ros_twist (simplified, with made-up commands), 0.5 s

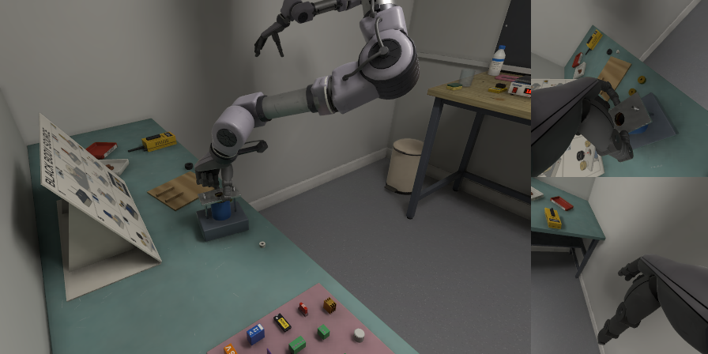R 402 -424 293, 0 0 -100, 100 0 0, 96, tips 15 -12 123, 26 105 124, 5 106 125, -16 106 122, -40 102 103. L 318 456 99, 2 22 -98, -72 68 14, 29, tips 16 -16 109, 24 -76 109, 5 -45 63, -12 -43 56, -28 -41 51. Base. Camera 14 1092 564, 23 -83 -51, -97 -26 -2

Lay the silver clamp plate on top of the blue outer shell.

right_twist: {linear: {x: 0.000, y: 0.000, z: 0.000}, angular: {x: 0.00, y: 0.00, z: 0.00}}
right_gripper: {position: 0.096}
right_thumb: {thumb_x: 0.000, thumb_y: 0.000, thumb_z: 0.000}
right_index: {index_x: 0.000, index_y: 0.000, index_z: 0.000}
right_middle: {middle_x: 0.000, middle_y: 0.000, middle_z: 0.000}
right_ring: {ring_x: 0.000, ring_y: 0.000, ring_z: 0.000}
right_little: {little_x: 0.000, little_y: 0.000, little_z: 0.000}
left_twist: {linear: {x: 0.000, y: 0.000, z: -0.004}, angular: {x: 0.00, y: 0.00, z: 0.00}}
left_gripper: {position: 0.026}
left_thumb: {thumb_x: -0.001, thumb_y: 0.020, thumb_z: 0.005}
left_index: {index_x: 0.002, index_y: -0.017, index_z: 0.005}
left_middle: {middle_x: 0.000, middle_y: 0.000, middle_z: 0.000}
left_ring: {ring_x: 0.000, ring_y: 0.000, ring_z: 0.000}
left_little: {little_x: 0.000, little_y: 0.000, little_z: 0.000}
cmd_vel: {linear: {x: 0.000, y: 0.000}, angular: {z: 0.000}}
